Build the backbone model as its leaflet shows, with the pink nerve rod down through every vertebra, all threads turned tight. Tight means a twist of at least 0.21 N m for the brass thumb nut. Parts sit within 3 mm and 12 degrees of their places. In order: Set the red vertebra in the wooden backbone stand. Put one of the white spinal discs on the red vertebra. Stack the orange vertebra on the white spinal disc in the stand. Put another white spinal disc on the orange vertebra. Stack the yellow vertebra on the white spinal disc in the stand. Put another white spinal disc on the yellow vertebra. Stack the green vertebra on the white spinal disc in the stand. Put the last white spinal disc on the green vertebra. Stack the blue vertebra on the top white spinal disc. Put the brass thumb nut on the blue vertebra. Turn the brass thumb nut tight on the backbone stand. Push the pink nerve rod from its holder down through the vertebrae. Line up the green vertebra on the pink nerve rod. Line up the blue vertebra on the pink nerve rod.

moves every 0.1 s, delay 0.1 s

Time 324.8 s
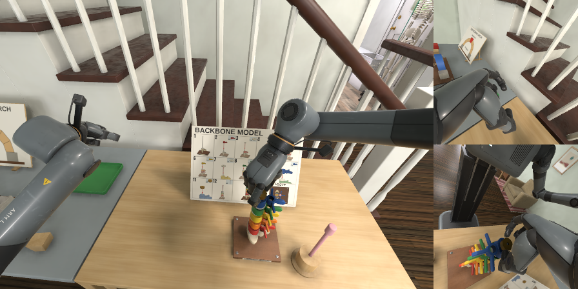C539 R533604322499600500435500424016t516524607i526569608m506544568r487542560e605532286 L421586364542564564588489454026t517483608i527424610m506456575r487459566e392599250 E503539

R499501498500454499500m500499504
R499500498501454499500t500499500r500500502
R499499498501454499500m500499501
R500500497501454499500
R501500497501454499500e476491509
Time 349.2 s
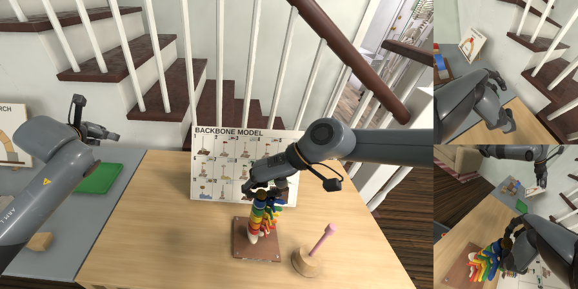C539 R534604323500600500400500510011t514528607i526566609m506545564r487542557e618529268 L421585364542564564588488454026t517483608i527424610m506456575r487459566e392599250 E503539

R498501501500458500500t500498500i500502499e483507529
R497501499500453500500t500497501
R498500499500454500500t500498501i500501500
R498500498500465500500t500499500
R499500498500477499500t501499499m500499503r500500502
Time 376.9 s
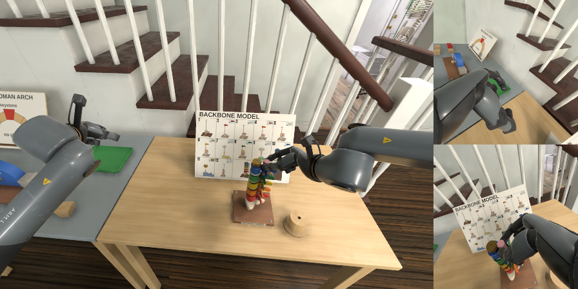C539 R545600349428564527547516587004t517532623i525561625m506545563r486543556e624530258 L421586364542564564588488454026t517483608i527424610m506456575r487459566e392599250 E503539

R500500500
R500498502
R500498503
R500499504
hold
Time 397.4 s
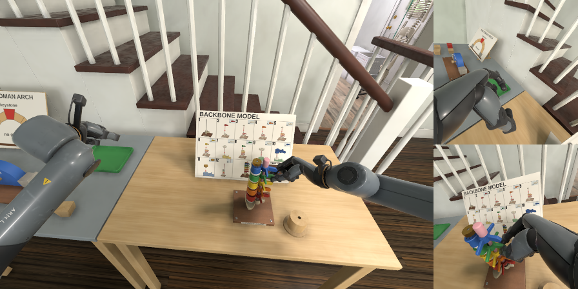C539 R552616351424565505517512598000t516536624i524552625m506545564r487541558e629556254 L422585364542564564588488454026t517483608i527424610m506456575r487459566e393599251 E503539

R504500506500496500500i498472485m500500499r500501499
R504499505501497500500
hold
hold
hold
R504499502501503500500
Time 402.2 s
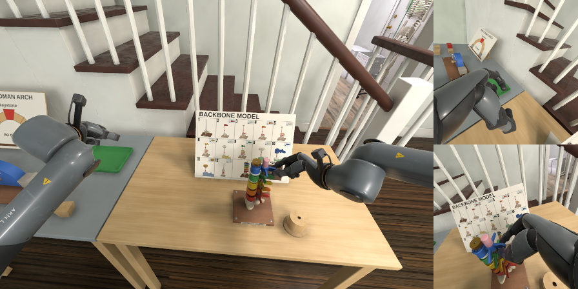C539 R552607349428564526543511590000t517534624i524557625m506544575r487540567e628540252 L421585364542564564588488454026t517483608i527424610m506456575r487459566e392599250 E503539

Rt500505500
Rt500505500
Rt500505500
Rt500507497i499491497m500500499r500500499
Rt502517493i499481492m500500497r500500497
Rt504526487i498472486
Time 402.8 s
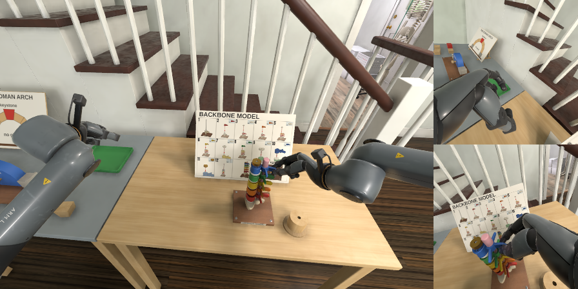C539 R552607349428564526543511590000t517539624i524557625m506544575r487540566e628540253 L421585364542564564588488454026t517483608i527424610m506456575r487459566e392599250 E503539

R500500501i498474486m500500497r500500497
R501500502t504526488i498474486m500500497r500500497
R501500503m500500497r500500497
R501500505t505526488m500500497r500500497
R501500506
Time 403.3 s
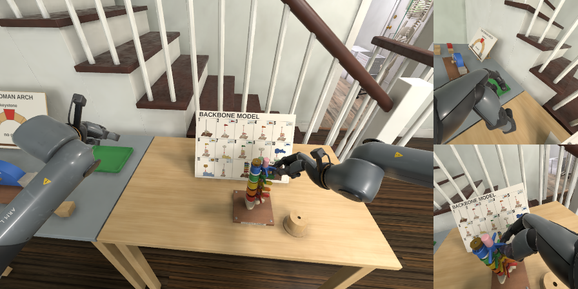C539 R551607350428564526543512590000t516540623i524555624m506544570r487540562e628540254 L421585364542564564588488454026t517483608i527424610m506456575r487459566e392599251 E503539

R502500506m500500497r500500497
R502500506
hold
Rt506528487i498477487m500500497r500501498
R501500505
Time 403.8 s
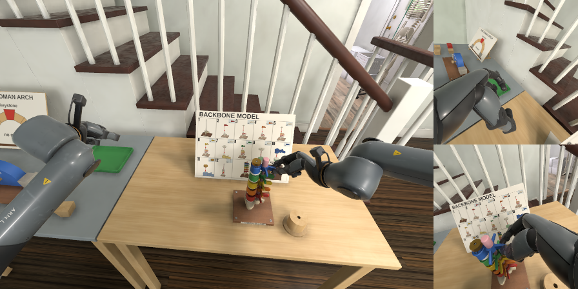C539 R552607351428564526542512590000t515538623i524553624m506544564r487541557e628540255 L421585364542564564588489454026t517483608i527424610m506456575r487459566e392599251 E503539

hold
Rt507528487i498477488m500501499r500502499
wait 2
R501500502
R501500500
R500500499
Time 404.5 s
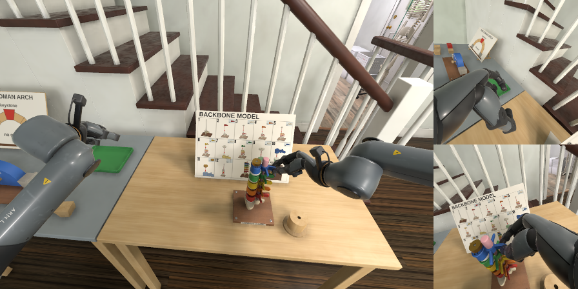C539 R552607351428564526542512590000t516539623i524554624m506545563r486543556e628540254 L421585364542564564588488454026t517483608i527424610m506456575r487459566e392599250 E503539

R500500498t504517494i499485493
Rt501503499i500497499
Rt500499500i500501500
Rt500498500
Rt500498500i500501500
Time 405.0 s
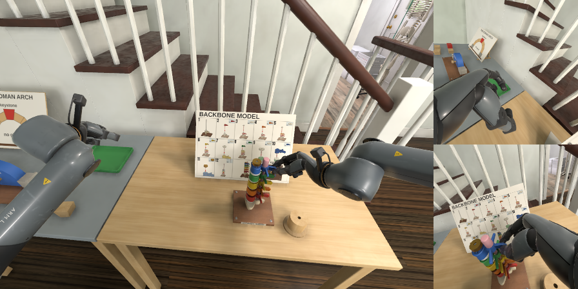C539 R552607350428564526543511590000t516538623i524557625m506545563r486543556e628540253 L421585364542564564588488454026t517483608i527424610m506456575r487459566e392599250 E503539

Rt500497500i500501499
Rt501492500i501507499m500499503r500499503
Rt501487500i502515499m500500506r500498506
Rt501487500i501514500m500500506r500497507
Ri501508501m500500506r500498507
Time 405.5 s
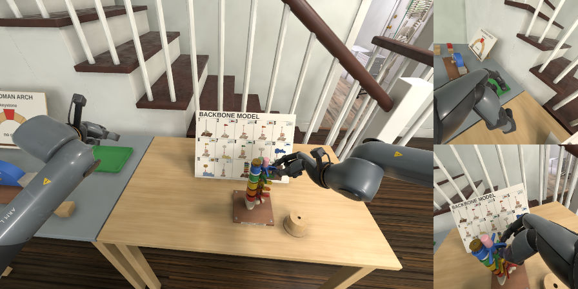C539 R552607350428564526543511590011t516528623i525567624m506544567r487541560e628540253 L421585364542564564588488454026t517483608i527424610m506456575r487459566e392599250 E503539

Ri500501501m500500505
Rm500499505r500500503
Ri500499500
hold
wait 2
R504495499
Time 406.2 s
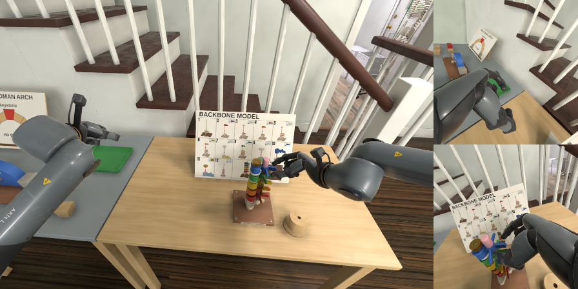C539 R552607350428564526543511590019t517522623i526571625m506544575r487540566e628540253 L421585364542564564588488454026t517483608i527424610m506456575r487459566e392599250 E503539

R509489497
R515483495
R522479493500501500500
R530477494500504500500
R535479496500507500500
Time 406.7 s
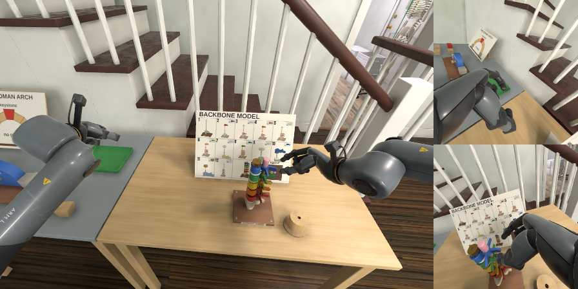C539 R560599347428564527544512589019t517522623i526571625m506544575r487540566e629535242 L421585364542564564588488454026t517483608i527424610m506456575r487459566e392599250 E503539

R534486501500511500500
R531494506500515500500
R529497510499517500500
R529497511499518500500
R529496511500518499500
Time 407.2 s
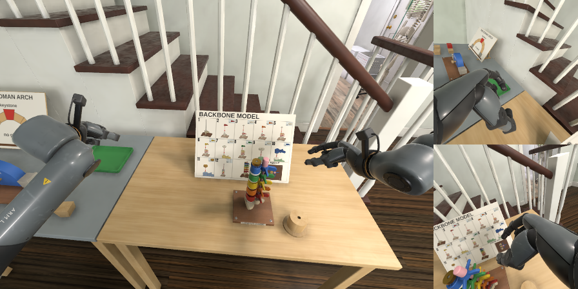C539 R578593350437564544565512575019t517522623i526571625m506544575r487540566e629532235 L421585364542564564588488454026t517483608i527424610m506456575r487459566e392599250 E503539

R529496510500518499500
R528497510500518500500
R526498510500517499500
R520499508500513499500
R514498505500509500500
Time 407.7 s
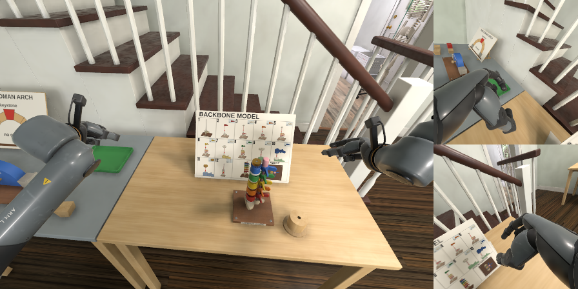C539 R594591356455564562586512550019t517522623i526571625m506544575r487540566e629532238 L421585364542564564588488454026t517483608i527424610m506456575r487459566e392599250 E503539

R507499502500505500500
R502500501
R500500500
hold
hold
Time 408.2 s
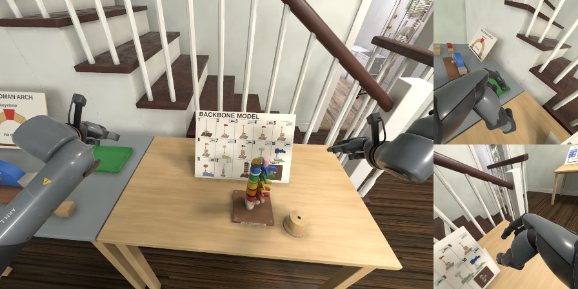C539 R597591357459564565589512544019t517522623i526571625m506544575r487540566e629532238 L421585364542564564588488454026t517483608i527424610m506456575r487459566e392599250 E503539

hold
hold
hold
hold
hold
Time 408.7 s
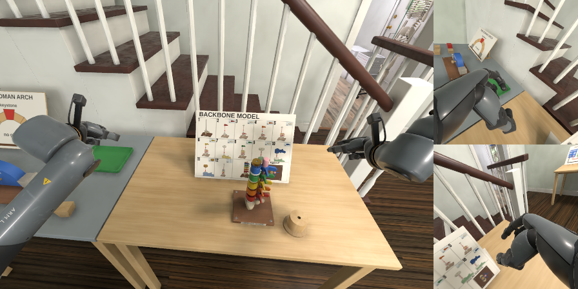C539 R597591357459564565589512544019t517522623i526571625m506544575r487540566e629532238 L421585364542564564588488454026t517483608i527424610m506456575r487459566e392599250 E503539

done
